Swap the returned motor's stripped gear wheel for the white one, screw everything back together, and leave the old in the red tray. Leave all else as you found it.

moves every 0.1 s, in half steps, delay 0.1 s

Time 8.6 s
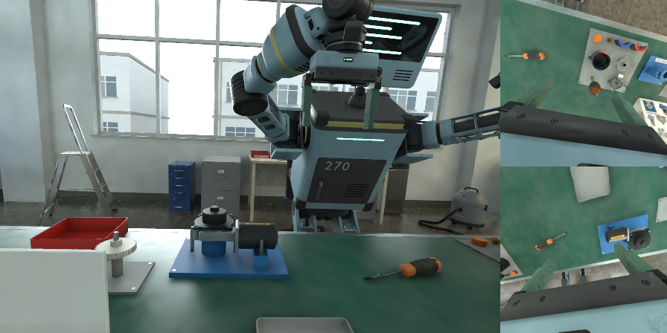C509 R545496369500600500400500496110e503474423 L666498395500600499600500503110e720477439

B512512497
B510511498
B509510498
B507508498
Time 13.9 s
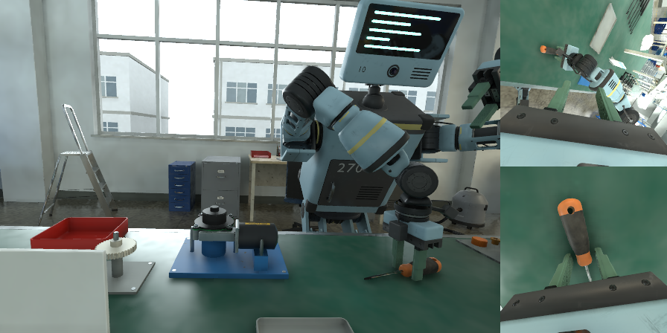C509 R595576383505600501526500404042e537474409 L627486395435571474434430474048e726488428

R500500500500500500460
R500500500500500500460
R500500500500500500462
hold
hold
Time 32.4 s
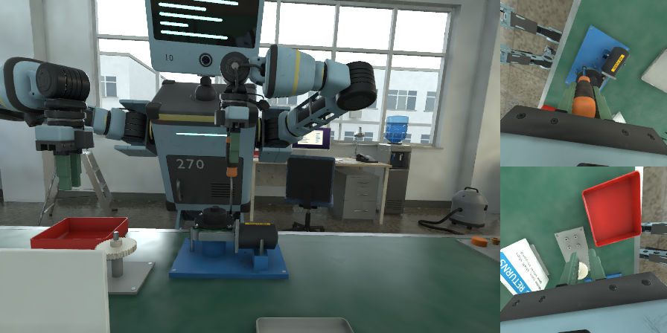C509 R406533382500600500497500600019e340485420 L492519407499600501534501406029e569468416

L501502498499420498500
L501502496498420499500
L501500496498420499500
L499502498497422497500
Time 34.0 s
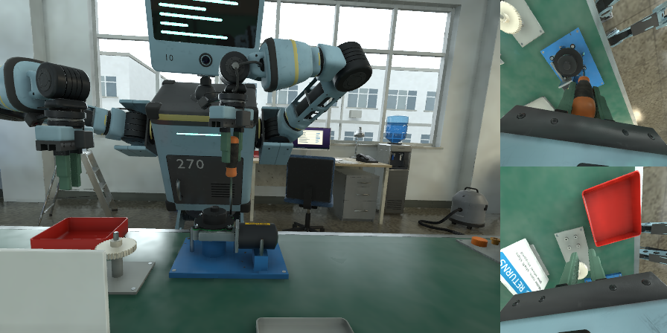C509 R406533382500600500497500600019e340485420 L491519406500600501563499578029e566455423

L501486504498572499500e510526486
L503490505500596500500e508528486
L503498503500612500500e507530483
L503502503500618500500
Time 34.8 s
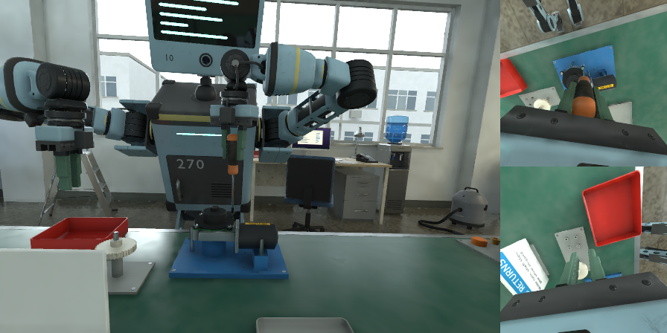C509 R406533382500600500497500600019e340485420 L492517406500600499578500438029e569469416

L502500499501616498500
L502500499501616498500
L501502498502618501500e499530487
L501502498502618501500
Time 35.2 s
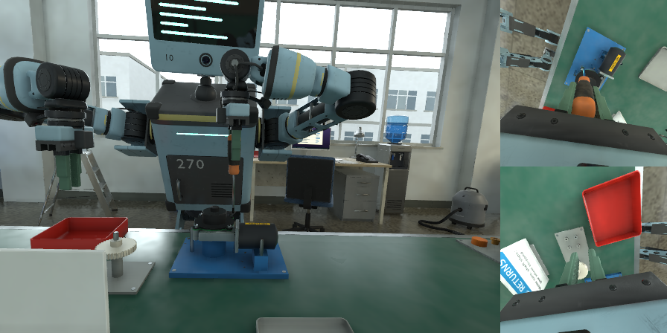C509 R406533382500600500497500600019e340485420 L493517406500600499513499401029e568474413

L501500498500618500500
L499500498500618500500e493526488
L499500498502618501500
L499500498502618501500e493528488
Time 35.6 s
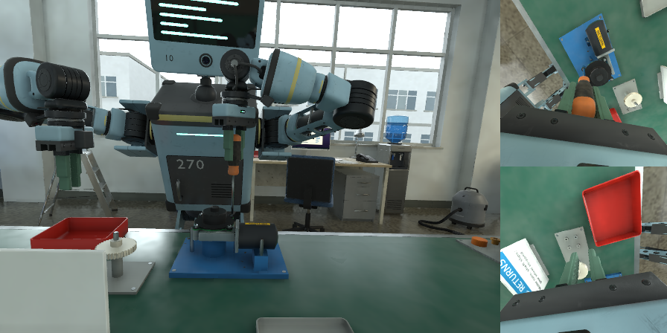C509 R406533382500600500497500600019e340485420 L493517405500600499431500427029e567480410

L497502497502618501500
L496502499500618500500e489524489
L496502499500616500500
L496500501502616501500
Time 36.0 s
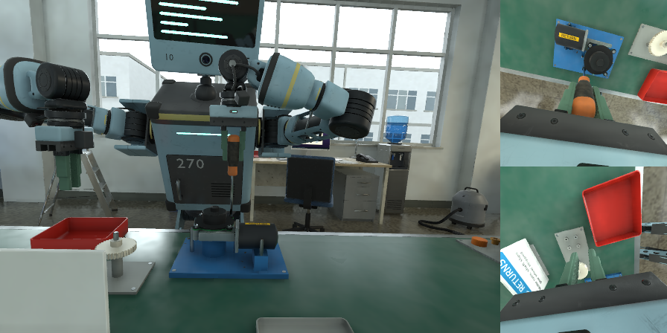C509 R406534382500600500497500600019e340485420 L492518405500600499400500507029e565487408

L498500501502612501500e488524491
L498506499500576500500e499508498
L500510500500538500500
L500510500500514500500e505496503
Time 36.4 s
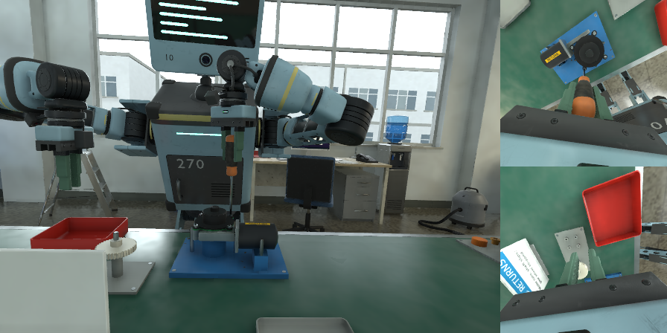C509 R406533382500600500497500600019e340485420 L492518405500600499426501568029e563491406

Le503496503
hold
hold
hold
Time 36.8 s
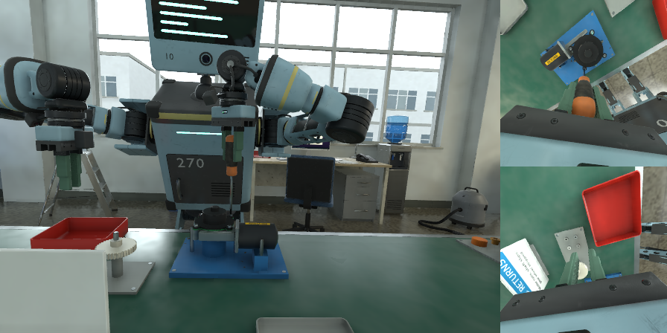C509 R406533382500600500497500600019e340484420 L491518405500600499429501571029e563490406

L500502500
L500498500e505488503
L500496500e505484503
hold
hold
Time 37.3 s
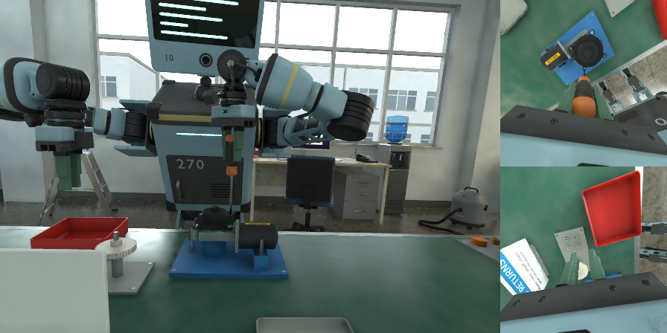C509 R406533382500600500497500600019e340485420 L491517405500600500429501570029e564488407

hold
L502500499
L503500497e511488507
hold
hold
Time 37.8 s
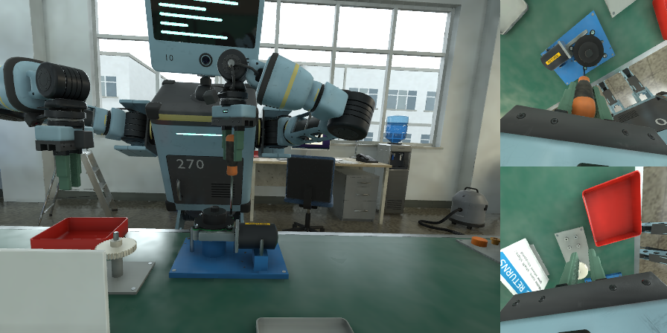C509 R406533382500600500497500600019e340485420 L492517405500600500429501570029e565487407

hold
hold
L500504500
L500508500e505494503
L500510500e509488506
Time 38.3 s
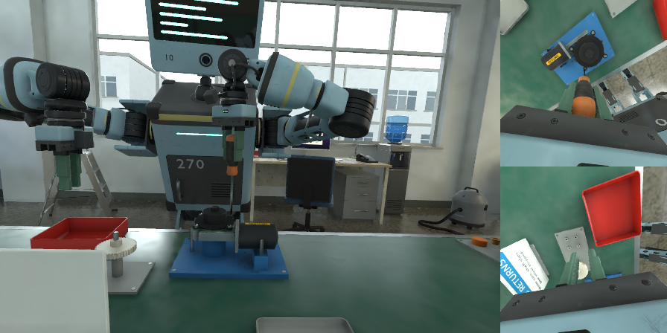C509 R406533382500600500497500600019e340485420 L492518405500600499429501570029e565486408

L500500500e501506498
Le497514495
hold
hold
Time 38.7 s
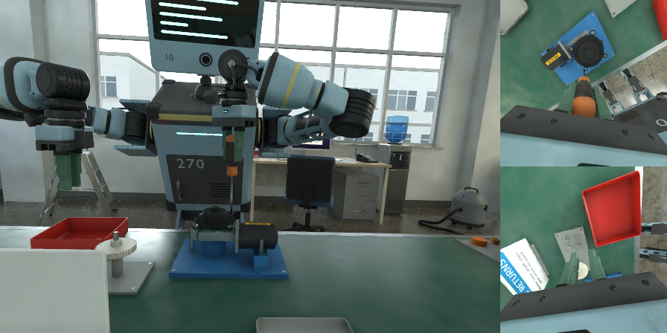C509 R406533382500600500497500600019e340485420 L492518405500600500429500570029e565486408

hold
hold
L500498500
Le503486505
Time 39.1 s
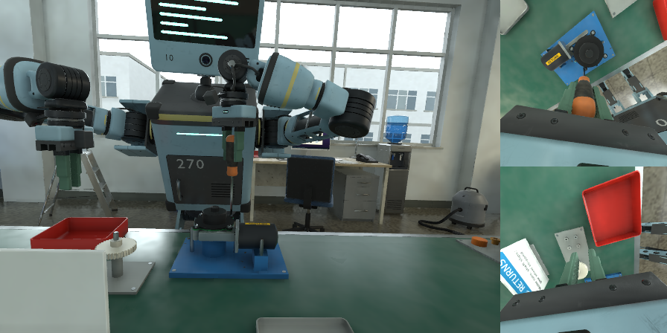C509 R406533382500600500497500600019e340485420 L492518405500600500429501570029e565486408

L501498504
L500498506e509486506
L501498504e509486506
hold
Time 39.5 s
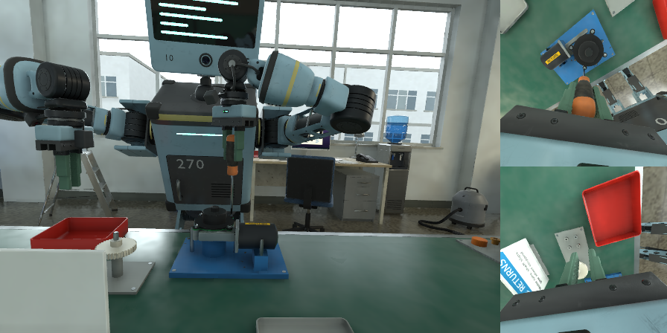C509 R406533382500600500497500600019e340485420 L492517406501600499429501570029e566484409

hold
hold
L500500500
L500504500
L500510500e505496503
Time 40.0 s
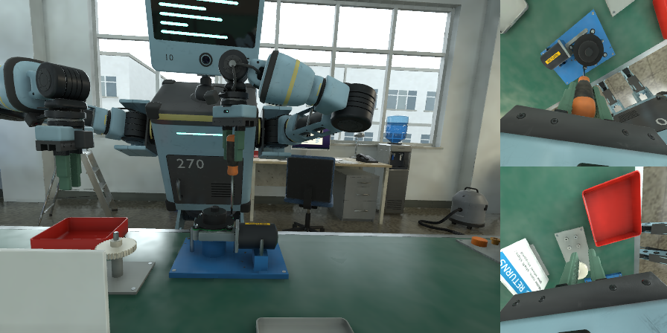C509 R406533382500600500497500600019e340485420 L492518406501600500429501570029e566483409

L500512500e509490506
L500500500e497506497
hold
hold
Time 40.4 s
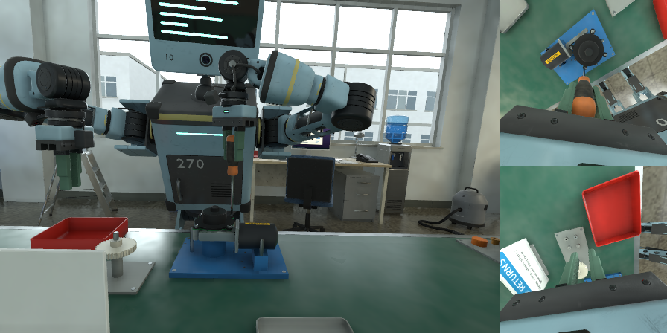C509 R406533382500600500497500600019e340485420 L492518406501600500429501570029e566483409

hold
hold
hold
L500498500
Le505488505
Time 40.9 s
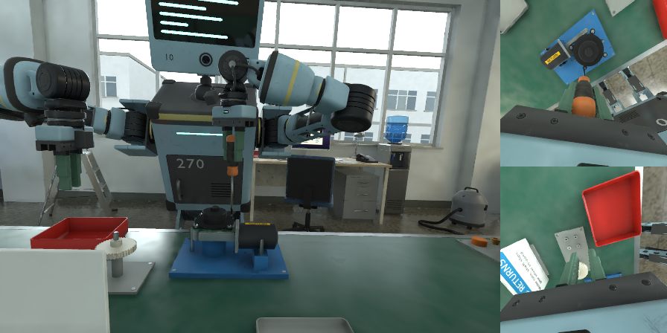C509 R406533382500600500497500600019e340485420 L492518406501600499429501570029e566483409

L496498499e502478507
L494498498e499482504
Le499490502
L499500498
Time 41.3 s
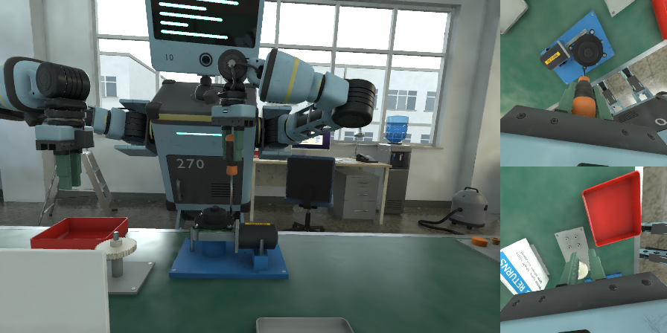C509 R406533382500600500497500600019e340485420 L491517406501600500429501570029e566479410

hold
hold
L500500500
L500504500
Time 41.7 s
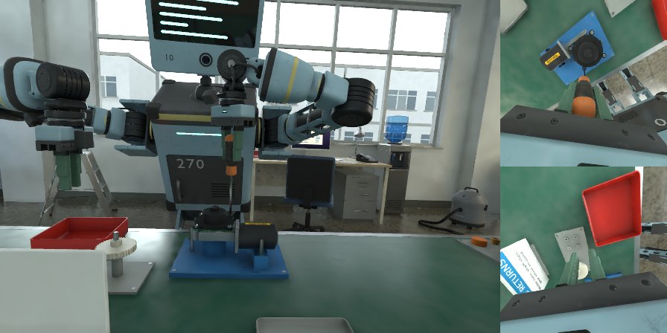C509 R406533382500600500497500600019e340485420 L491517405501600500429501570029e566479410

L500510500
L500512500
L498498499
hold
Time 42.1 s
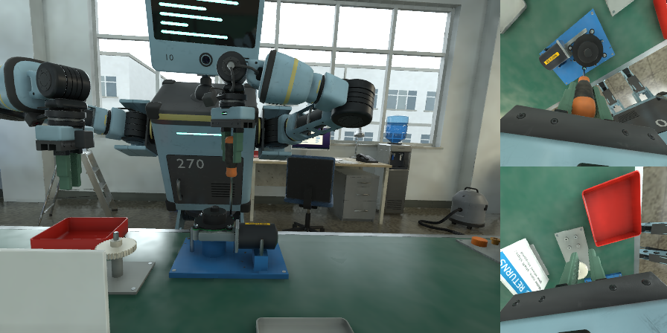C509 R407533382500600500497500600019e340485420 L491518406501600500429501570029e566480410

hold
hold
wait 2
L501498498499500502500
L501496498
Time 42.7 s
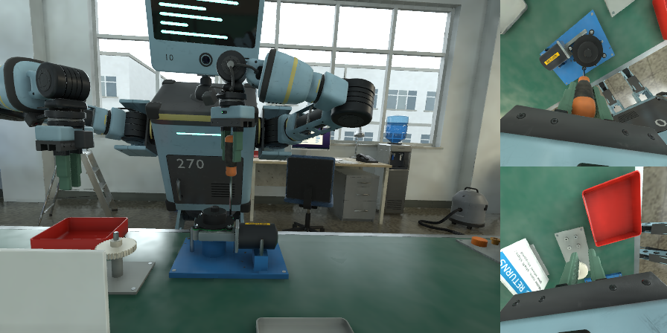C509 R406533382500600500497500600019e340485420 L491518405501600500429501570029e566480410

L504496499
L508498500
hold
hold
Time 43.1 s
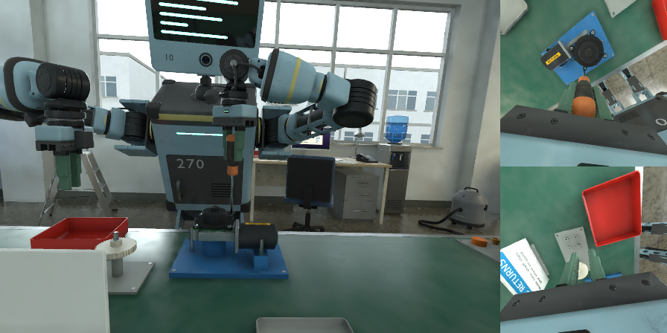C509 R406533382500600500497500600019e340485420 L492517405500600499429500570029e567480410

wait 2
L500504500
L500508500
L500510500
L500500500
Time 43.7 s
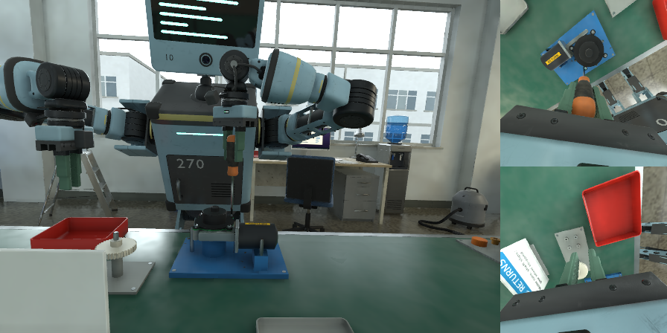C509 R406533382500600500497500600019e340485420 L492518405500600499429500570029e567480410

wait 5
L500498500
hold
L498498501
L495498505
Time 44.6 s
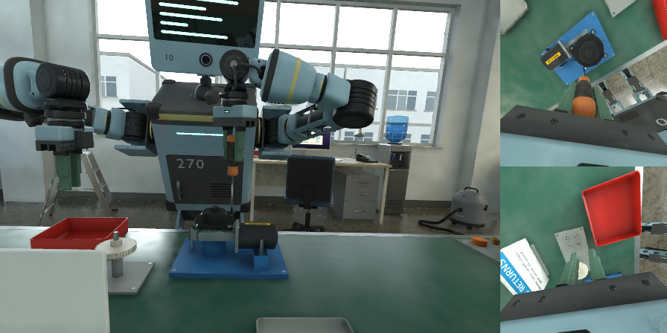C509 R406533382500600500497500600019e340485420 L492518405500600500429500570029e567480410

hold
hold
hold
L500502500
L500504500
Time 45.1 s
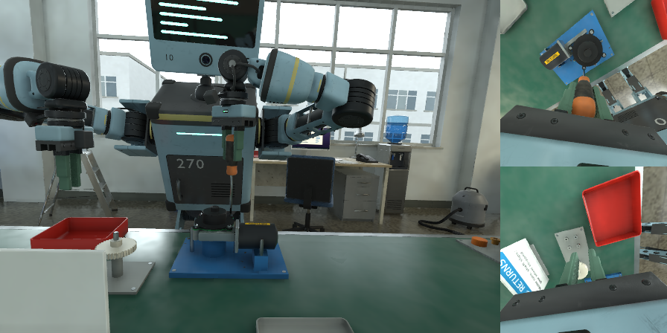C509 R406533382500600500497500600019e340485420 L492517406500600499429500570029e567480410

L500508500
L500510500
L500512500
L500500500
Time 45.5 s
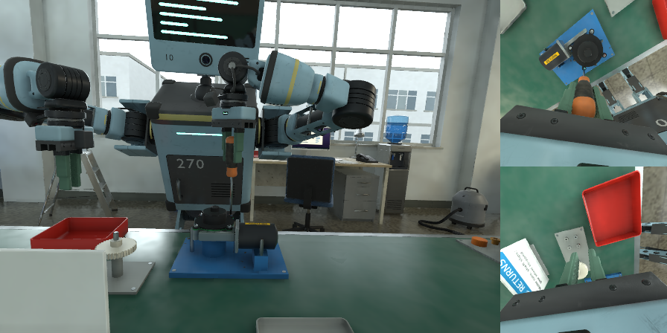C509 R406533382500600500497500600019e340485420 L492519406500600500429500570029e567480410

hold
hold
hold
hold
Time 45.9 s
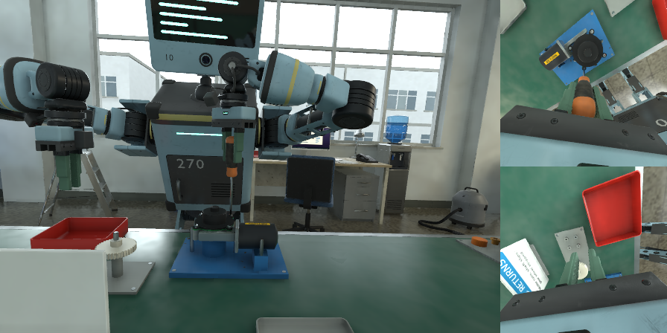C509 R406533382500600500497500600019e340485420 L492519406500600500429500570029e567481410

hold
L500502500
L500504500
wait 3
L501504498500452500500
L503504497500404500500e506480510
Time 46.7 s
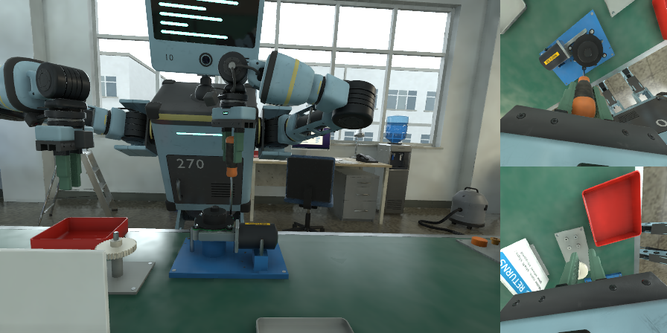C509 R406533382500600500497500600019e340485420 L492519406500600500420500560029e567480410

L503504497498384499500
L502504499498384499500e507472514
L502504499498384499500
L502504499498382499500e504468516
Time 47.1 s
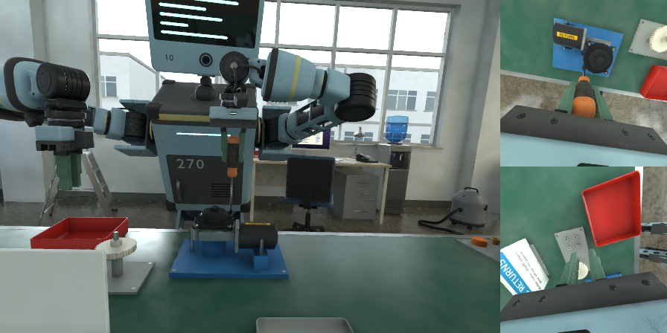C509 R406533382500600500497500600019e340485420 L492519406500600501401500489029e568476412

L502504499497382497500
L502504499497384497500
L502502499497384497500e500470515
L502502499497382497500
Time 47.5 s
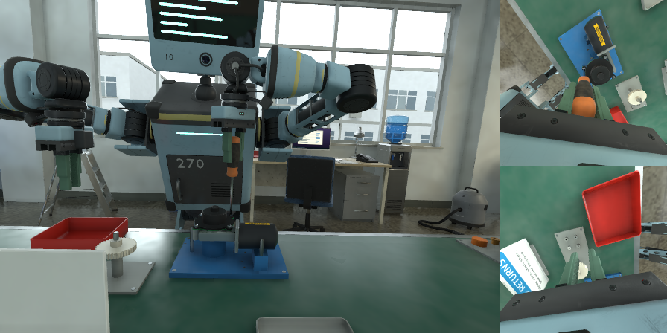C509 R406533382500600500497500600019e340485420 L492519406499600501444500417029e569470415

L502502499497382497500e497464518
L502502499497384497500
L502502499497384497500e493462519
L501502498499384498500
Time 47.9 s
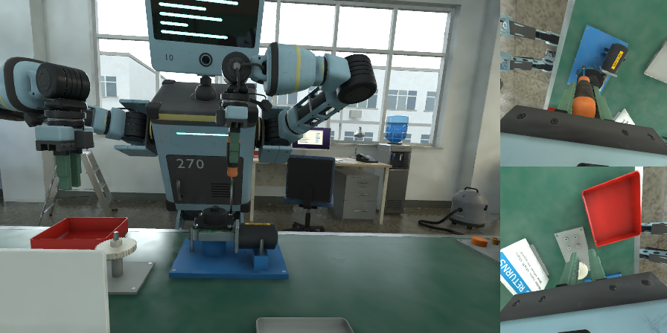C509 R406533382500600500497500600019e340485420 L492519407499600501527501404029e569463419

L501502498499384498500e489462520
L501502498499384498500
L501502498499384498500e486462521
L499502498499384498500
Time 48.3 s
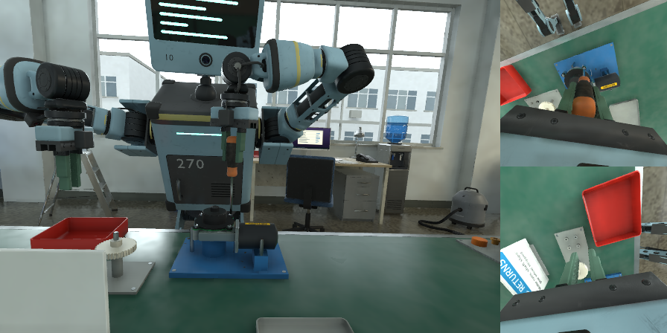C509 R406533382500600500497500600019e340485420 L492519407499600501591501459029e567456423

L499500498499384498500e481458524
L499500498499384498500
L499500496498384499500e478458527
L499500496498394499500
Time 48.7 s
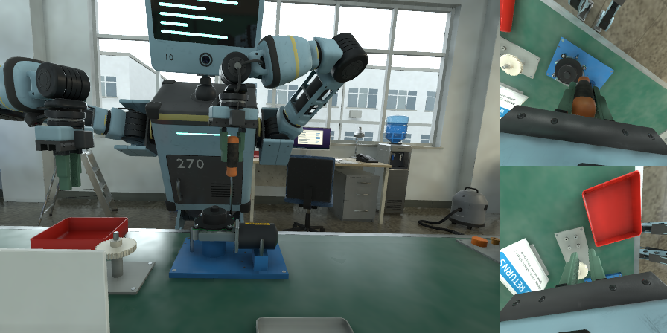C509 R406533382500600500497500600019e340485420 L491519406500600501585500553029e563445429

L501500498498432499500
L501500498
hold
L501500498498500499500
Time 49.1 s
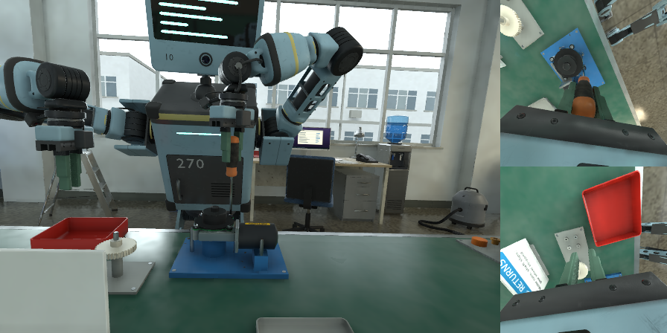C509 R406533382500600500497500600019e340485420 L491519406500600501565500576029e561443431

hold
hold
L499494502498536499500e520540472
L501488502498572499500
L504492501500596500500
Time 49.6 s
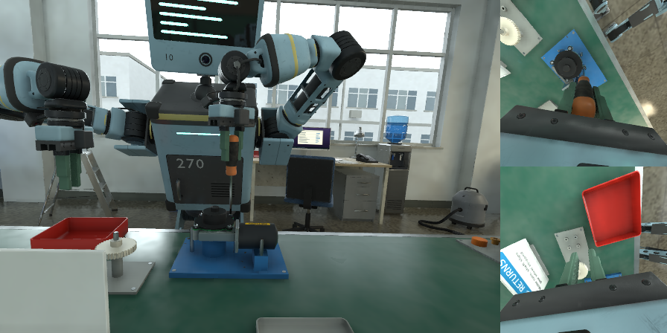C509 R406533382500600500497500600019e340485420 L491518406500600499583500556029e565449427

L501496502501610498500
L501500502501616498500e511538476
L502500501502618501500
L504502501502616501500e509534482
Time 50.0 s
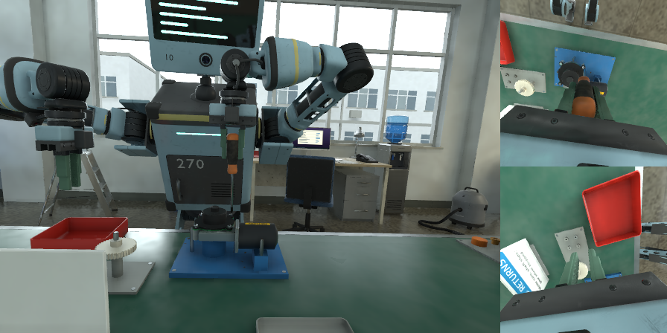C509 R406533382500600500497500600019e340485420 L492517407500600500597500474029e568458422

L504502499501616498500
L502500499501618498500e503530482
L501500498502618501500
L501500498502616501500e502530484
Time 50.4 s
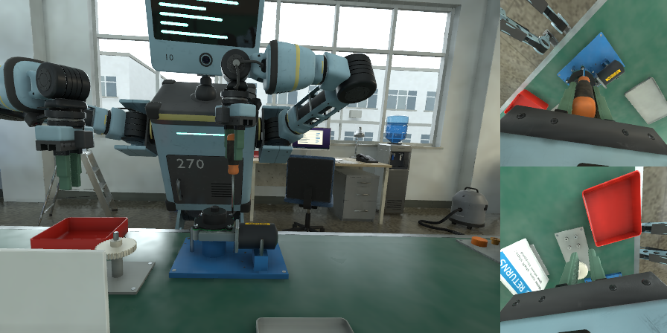C509 R406533382500600500497500600019e340485420 L492517406500600500551500414029e568463419

L502502499500618500500
L501502498500618500500e500528485
L499502498500618500500
L499500498500618500500
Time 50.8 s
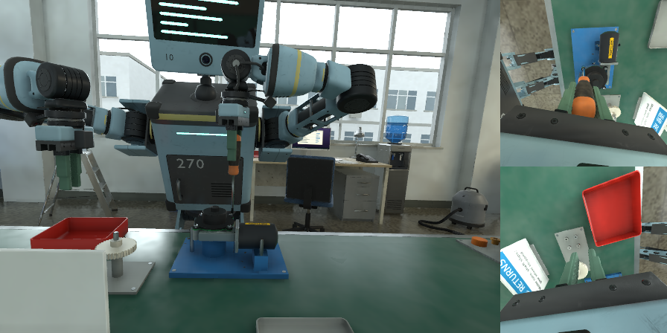C509 R406533382500600500497500600019e340485420 L492517406500600500456500410029e569472414

L499500498500618500500e494532484
L499500498500616500500e493524488
L498502499501618498500
L496502499502618501500e491530485
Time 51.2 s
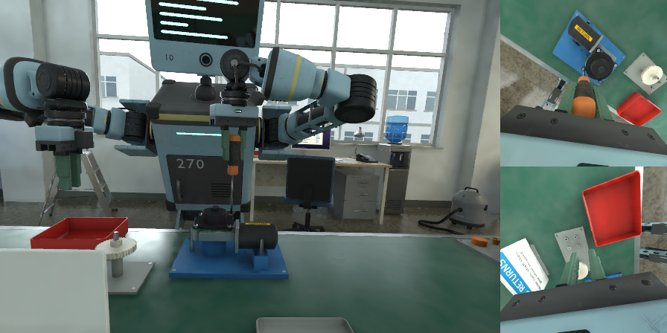C509 R406533382500600500497500600019e340485420 L492517405500600499403500477029e567478411

L496500499502618501500
L498500501500618500500e490522489
L498502501500610500500
L498506501502574501500e495514495
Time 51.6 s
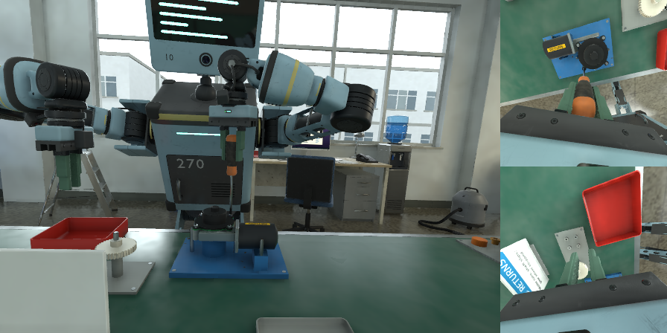C509 R406533382500600500497500600019e340485420 L492518405500600499420501560029e565484408

L498510499502538501500e500502500
Le501496502
L500510500
hold
